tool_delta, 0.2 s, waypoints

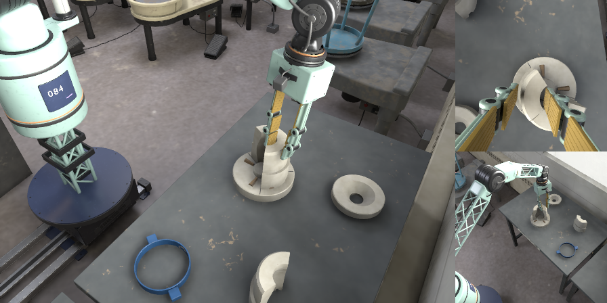R 133 639 675, -13 99 -8, -63 -1 78, 48. Camera 808, 0 70 71, 100 0 0

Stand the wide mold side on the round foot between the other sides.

R504499476500500499519
